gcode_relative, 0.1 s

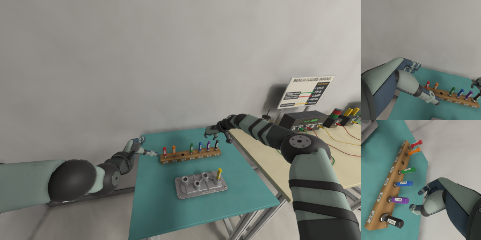R 677 -305 159, 30 -18 -94, 50 87 0, 19, tips 12 17 104, 12 61 105, 6 37 62, -9 34 55. L 504 38 312, 46 -74 -49, -86 -50 -5, 81, tips 13 10 103, 18 -89 104, 3 -89 105, -11 -90 102. Base. Camera 144 -17 644, 84 -16 -52, -18 -98 0

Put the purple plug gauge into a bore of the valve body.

T1 G91 G1 X2.5 Y0.0 Z-8.2 A0.0 B0.0 C0.0 S19.2
